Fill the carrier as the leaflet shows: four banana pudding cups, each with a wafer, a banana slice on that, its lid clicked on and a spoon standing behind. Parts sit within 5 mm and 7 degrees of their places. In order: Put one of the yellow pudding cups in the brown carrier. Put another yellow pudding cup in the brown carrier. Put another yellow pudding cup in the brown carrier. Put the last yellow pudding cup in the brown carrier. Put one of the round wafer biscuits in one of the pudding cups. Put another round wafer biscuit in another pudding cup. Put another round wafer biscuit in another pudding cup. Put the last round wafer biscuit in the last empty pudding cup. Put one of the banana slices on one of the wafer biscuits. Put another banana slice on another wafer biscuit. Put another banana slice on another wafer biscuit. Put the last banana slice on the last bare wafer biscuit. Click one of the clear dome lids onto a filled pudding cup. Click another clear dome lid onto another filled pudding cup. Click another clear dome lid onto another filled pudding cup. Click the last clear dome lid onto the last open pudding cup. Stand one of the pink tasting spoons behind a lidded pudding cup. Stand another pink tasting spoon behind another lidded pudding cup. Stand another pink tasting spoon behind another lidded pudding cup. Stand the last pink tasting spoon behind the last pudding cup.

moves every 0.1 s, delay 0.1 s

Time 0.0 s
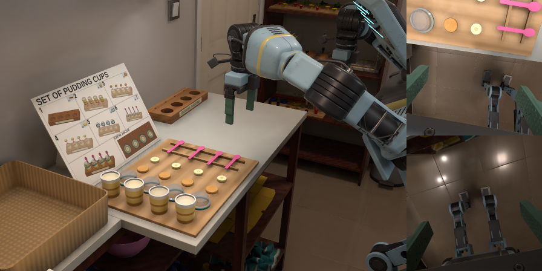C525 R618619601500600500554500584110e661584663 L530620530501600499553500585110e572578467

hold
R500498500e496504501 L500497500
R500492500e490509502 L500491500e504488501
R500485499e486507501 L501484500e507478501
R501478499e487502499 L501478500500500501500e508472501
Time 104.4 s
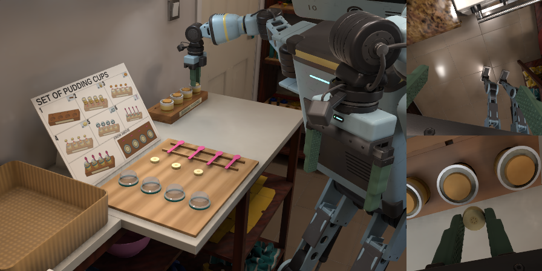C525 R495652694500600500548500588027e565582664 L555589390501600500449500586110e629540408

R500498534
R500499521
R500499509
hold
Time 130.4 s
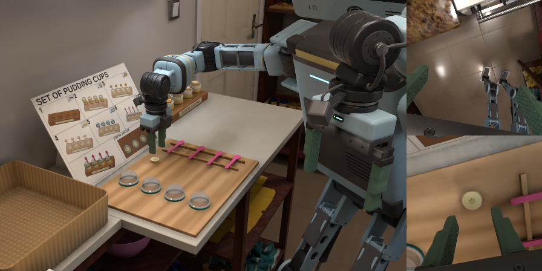C525 R468662561500600500548500588042e507604628 L555589390501600500449500586110e629540408

R495517502
R495522502
R497521501
R499514501
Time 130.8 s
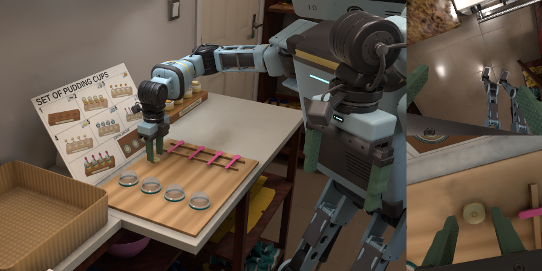C525 R466670562500600500548500588042e507606627 L555589390501600500449500586110e629540408

R500507500
hold
hold
R500500500500500500486
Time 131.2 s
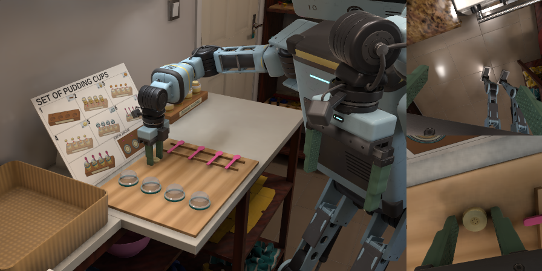C525 R466673562500600500548500588042e507608626 L555589390501600500449500586110e629540408

hold
hold
R500499500500500500497
hold
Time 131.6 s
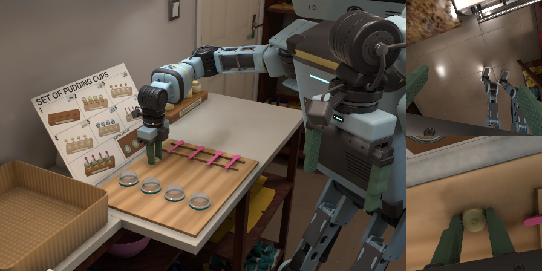C525 R466673562500600500548500588028e507608626 L555589390501600500449500586110e629540408

R500500500
hold
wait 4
R500494500
R501486502
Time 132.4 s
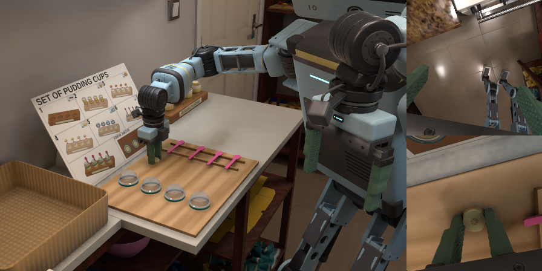C525 R466673562500600500548500588027e507608626 L555589390501600500449500586110e629540408

R503477510
R507473520
R512479532
R515487543
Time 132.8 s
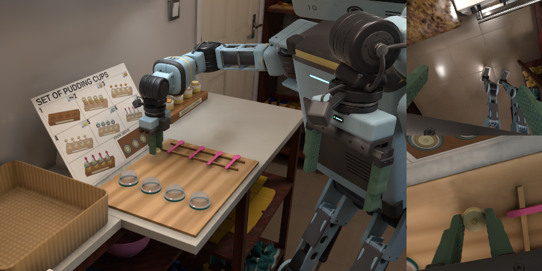C525 R468663568500600500548500588027e512602634 L555589390501600500449500586110e629540408

R515492549
R514493550
R511493550
R509493550
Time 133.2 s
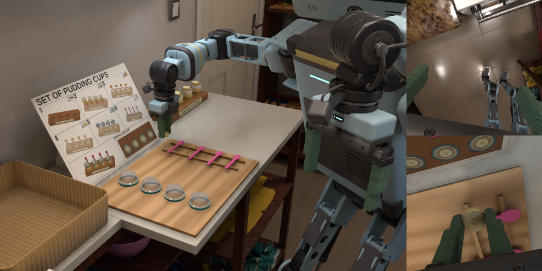C525 R473660586500600500548500588027e522595646 L555589390501600500449500586110e629540408

R507493551
R505494551
R502494551
R500494551e524489510
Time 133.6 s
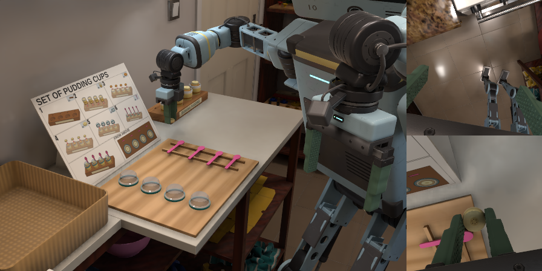C525 R475657612500600500548500588027e539584656 L555589390501600500449500586110e629540408

R497493552e518494507
R495493551e513496505
R493493551
R490494550
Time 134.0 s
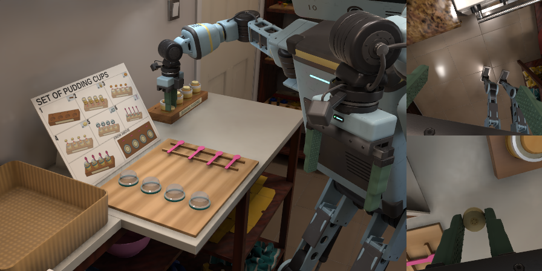C525 R474654631500600499548501588027e544583658 L555589390501600500449500586110e629540408

R489495546501500499500
R490495541
R493496529
R495497518
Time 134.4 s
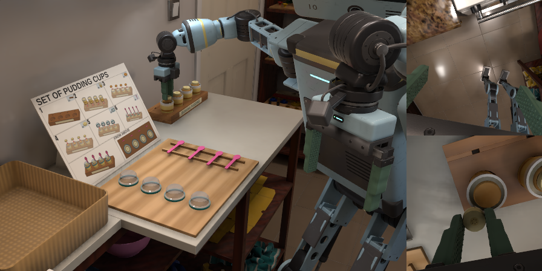C525 R469652651500600500548500588027e544582658 L555589390501600500449500586110e629540408

R497499509
hold
R500500500
hold
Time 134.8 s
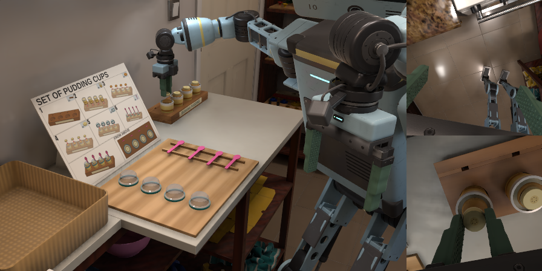C525 R467651656500600500548500588027e543583658 L555589390501600500449500586110e629540408

hold
R501502499
R502505499
R502509499
R502512499
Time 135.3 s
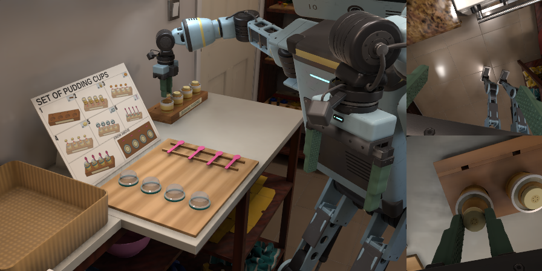C525 R468652656500600500548500588027e544583658 L555589390501600500449500586110e629540408

R501511499
R500508500
hold
hold
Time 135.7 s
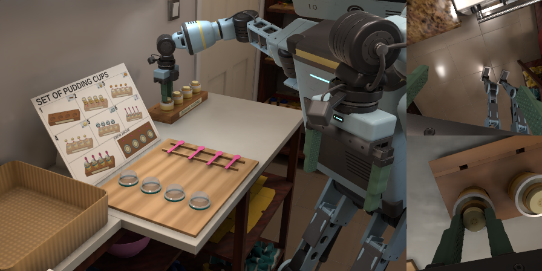C525 R468656656500600500548500588027e543583658 L555589390501600500449500586110e629540408

R500500499
hold
hold
R500500500500500500511
hold
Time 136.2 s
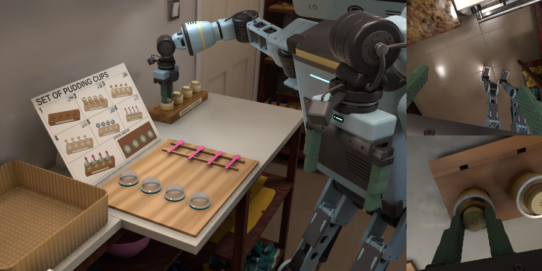C525 R468657656500600500548500588035e543583658 L555589390501600500449500586110e629540408

hold
hold
hold
R500494500
R500487499500500500528
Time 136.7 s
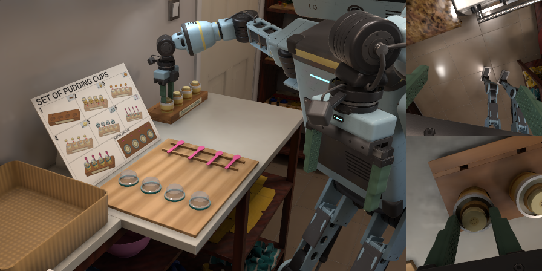C525 R468657656500600500548500588038e543583658 L555589390501600500449500586110e629540408

R502483491
R504482480
R507488466
R509498454e504501501
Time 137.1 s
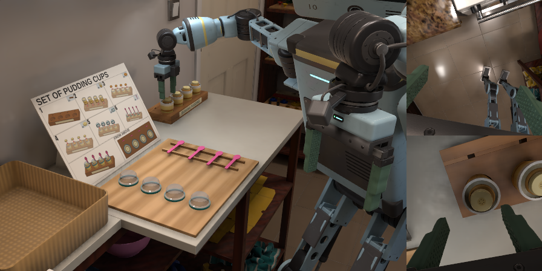C525 R470649650500600500548500588066e545581658 L555589390501600500449500586110e629540408

R510503449e500503500
R511504448499500500500e496503499
R511503448e493503498
R511504448e488506496
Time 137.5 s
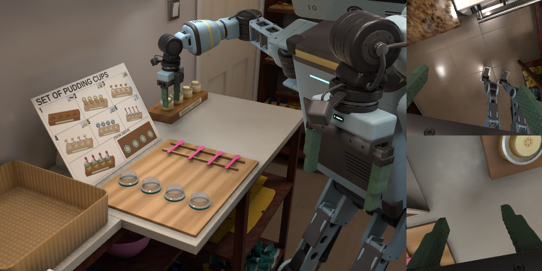C525 R475650628500600500548500588066e545582659 L555589390501600500449500586110e629540408

R511504447
R510504447
R510504448
R511504449
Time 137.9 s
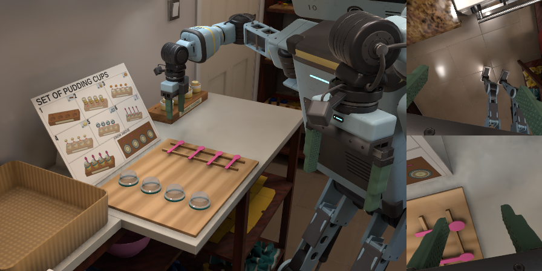C525 R480652605500600500548500588066e539585656 L555589390501600500449500586110e629540408

R511504448
R511504448
R511503448
R510504448
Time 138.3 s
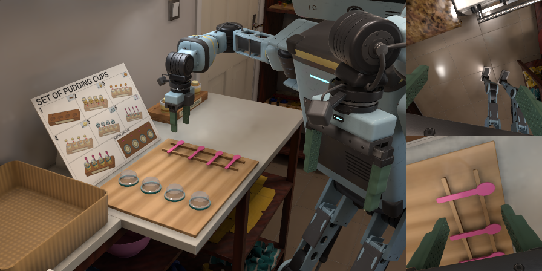C525 R486653582500600500548500588066e527592649 L555589390501600500449500586110e629540408

R510504448
R511503448499500501500e469518468
R511503447e469516463
R511504448e470517458
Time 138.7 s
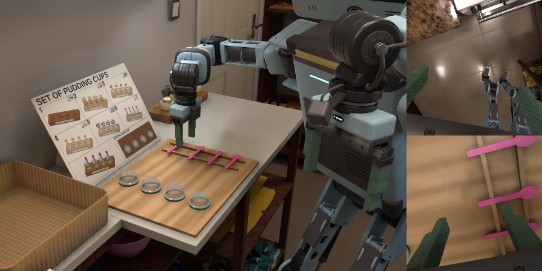C525 R491655560500600500548500588066e513601636 L555589390501600500449500586110e629540408

R511504448e473518455
R511504448e476516453
R511504448
R511504448
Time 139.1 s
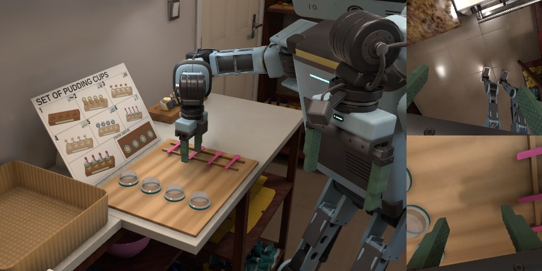C525 R497656537500600500548500588066e502608617 L555589390501600500449500586110e629540408

R511503448
R511503448
R510503451
R509503455e496503456
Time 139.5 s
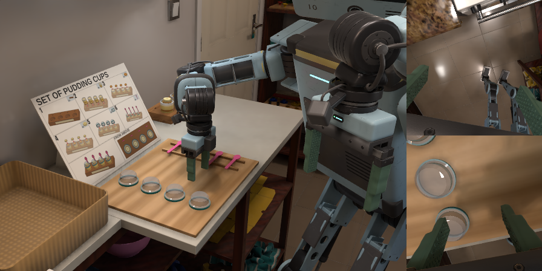C525 R502658514500600500548500588066e496614593 L555589390501600500449500586110e629540408

R507502467e498500468
R504501480
R502501491
hold
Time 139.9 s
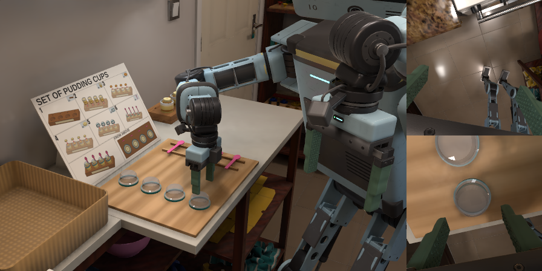C525 R505658502500600500548500588066e495615578 L555589390501600500449500586110e629540408

hold
R497505502
R495512503
R495520503
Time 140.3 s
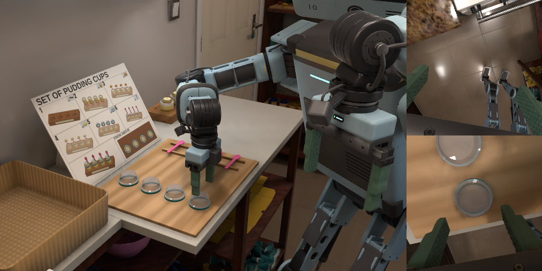C525 R504661502500600500548500588066e496616579 L555589390501600500449500586110e629540408

R497525503
R499522502
R500516501
R500508500
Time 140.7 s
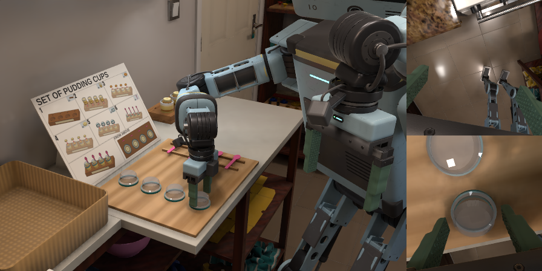C525 R503669503500600500548500588066e497620580 L555589390501600500449500586110e629540408

R500503500
hold
R500500500500500500481
hold
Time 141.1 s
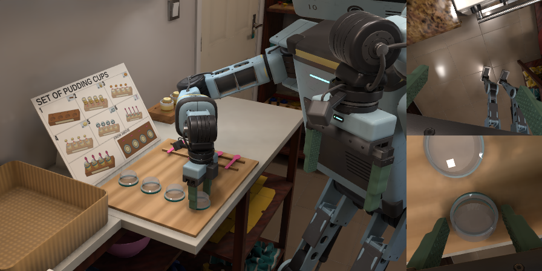C525 R503671503500600500548500588066e497620580 L555589390501600500449500586110e629540408

hold
hold
R500500500500500500496
hold
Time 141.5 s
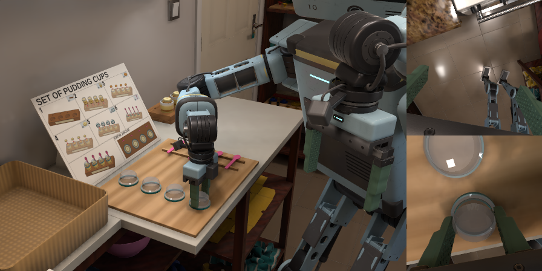C525 R503671503500600500548500588048e497620580 L555589390501600500449500586110e629540408

R500500500500500500496
R500500500500500500509
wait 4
R500499500
R500493501
R500485504
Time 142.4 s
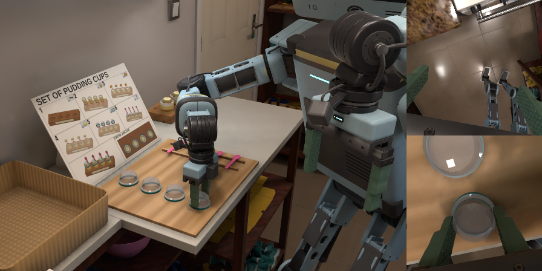C525 R503671503500600500548500588047e497620580 L555589390501600500449500586110e629540408

R499477515
R499474528
R499480541
R500490551
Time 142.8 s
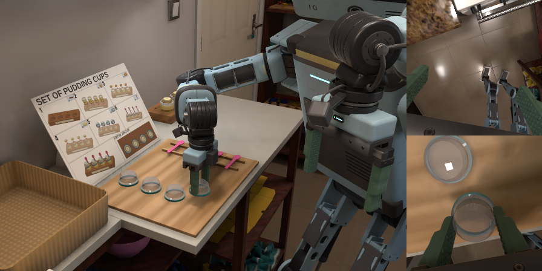C525 R503662509500600500548500588047e496617586 L555589390501600500449500586110e629540408

R500495555
R499495555e514485556
R499496555
R499496555
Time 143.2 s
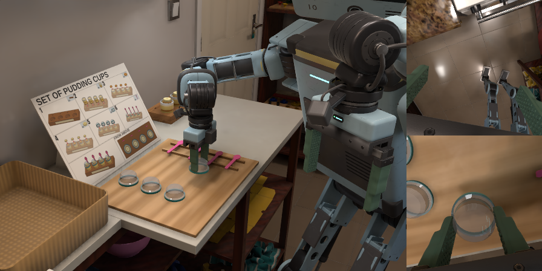C525 R502658532500600500548501588047e500612610 L555589390501600500449500586110e629540408

R500496555
R500495555
R500495555
R499495555
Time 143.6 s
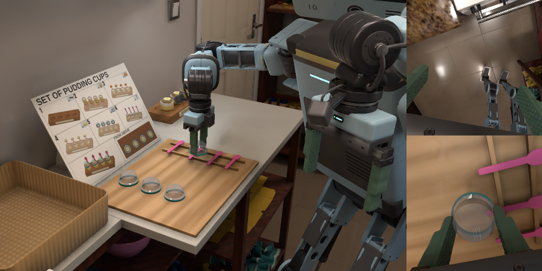C525 R501657557500600499548501588047e512603634 L555589390501600500449500586110e629540408

R499495555
R499495555
R499495555501500500500
R500496555e545473520
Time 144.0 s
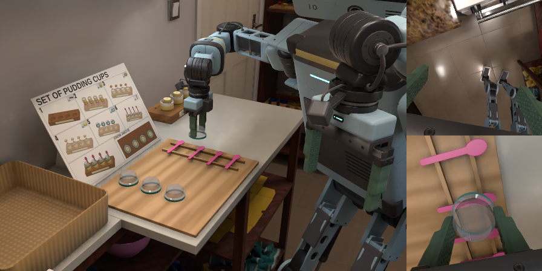C525 R500654584500600499548501588047e535586654 L555589390501600500449500586110e629540408

R500496555501500499500e545477517
R499495555e542478512
R499495555e539480508
R500495554e536483506
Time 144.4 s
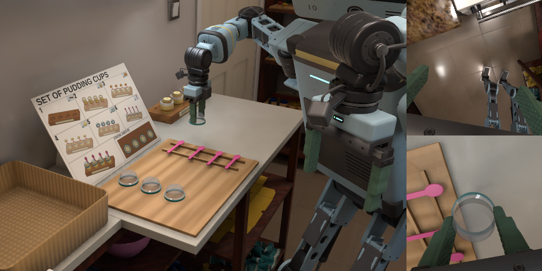C525 R499653605500600500548500588047e550578660 L555589390501600500449500586110e629540408

R500495554e532488504
R499495555
R499496555
R499495555
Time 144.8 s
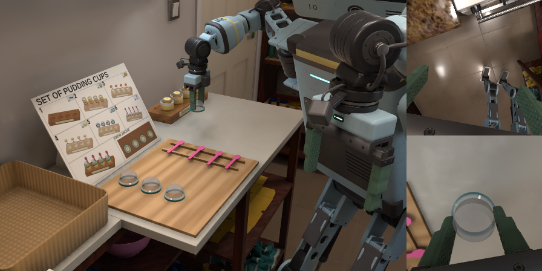C525 R498651632500600500548500588047e566571662 L555589390501600500449500586110e629540408

R500495555
R500495555e510502501
R499495555e506505501
R500496555501500499500e501505501
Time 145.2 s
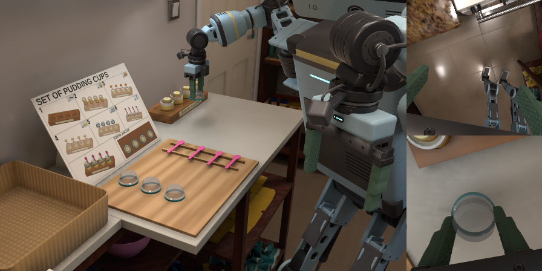C525 R497649653500600500548500588047e571571662 L555589390501600500449500586110e629540408

R500496555
R499495554
R499495554
R499496555
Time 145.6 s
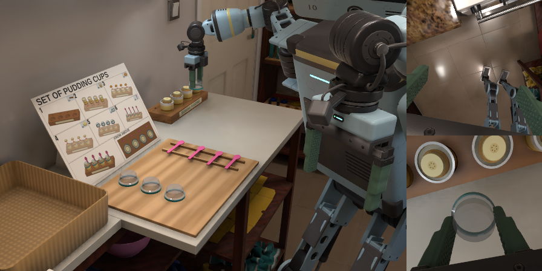C525 R496647680500600500548500588047e568574663 L555589390501600500449500586110e629540408

R499496555
R499497552500500500500
R499502543
R499508531
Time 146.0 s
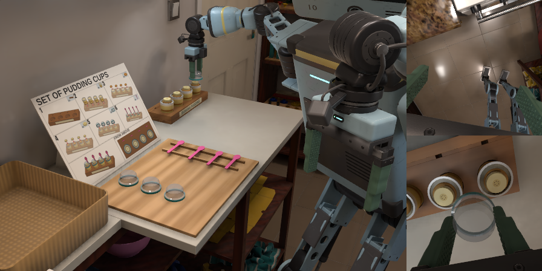C525 R495645701500600500548500588047e561578662 L555589390501600500449500586110e629540408

R499513517
R499515505
R500510500
hold
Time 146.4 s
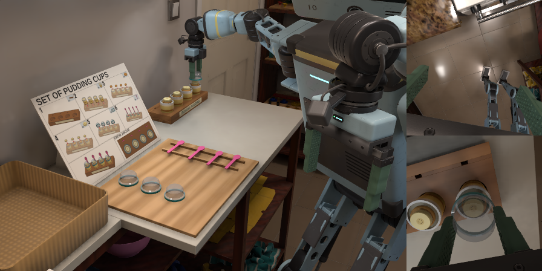C525 R495650710500600500548500588047e554583662 L555589390501600500449500586110e629540408

R500500500
hold
R499500500501500500497
R499504500502500503500
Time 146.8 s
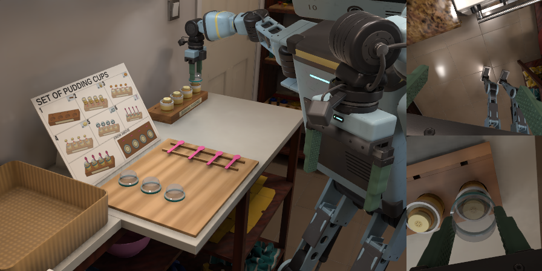C525 R495651710500600500548500588049e554583662 L555589390501600500449500586110e629540408

R500508501503500507500
R500509501503500507500
R500508500503500504500
R500506499501500502500
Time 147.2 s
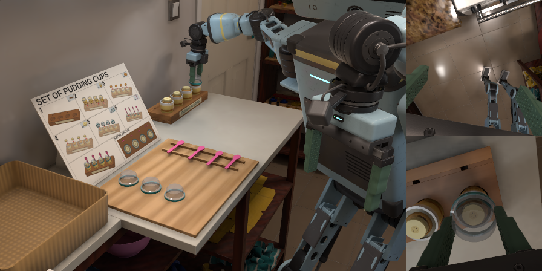C525 R495654710492600505548500588049e560582663 L555589390501600500449500586110e629540408

R500503500
R499501501500500500505
R498501501
hold
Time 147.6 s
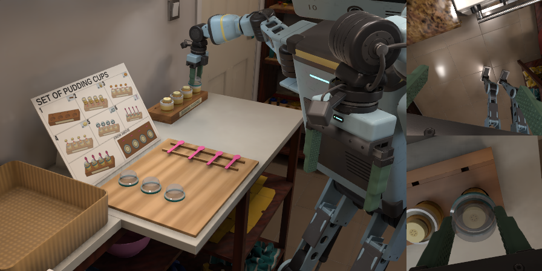C525 R494655710491599505548500588050e560582663 L555589390501600500449500586110e629540408

hold
R499502501499500498500
R499503501497500495500
R499504500496500494500
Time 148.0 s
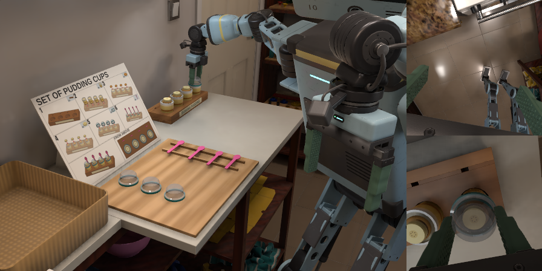C525 R494656710494600504548500588050e559583663 L555589390501600500449500586110e629540408

R500504500497500495500
R500503500499500497500
hold
hold
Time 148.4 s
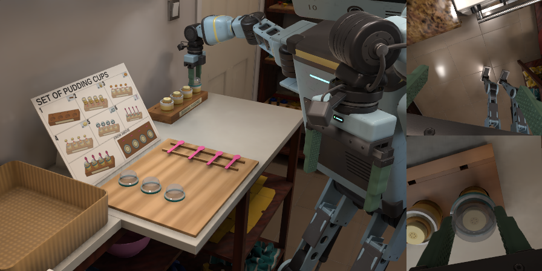C525 R494656710500600500548500588050e552585661 L555589390501600500449500586110e629540408

R499498501498500496500
R498495501496500493500
R497496500496500493500
R499499500498500495500
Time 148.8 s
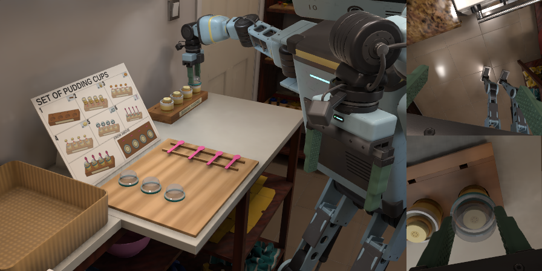C525 R493655710507600496548500588050e543588658 L555589390501600500449500586110e629540408

R501501500499500498500
R501502500
R501502499
R501501498
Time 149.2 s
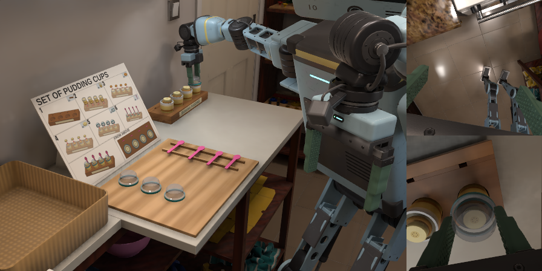C525 R493655710509599495548500588050e541589657 L555589390501600500449500586110e629540408

hold
R501501500
R501502500501500502500
R501503500503500505500
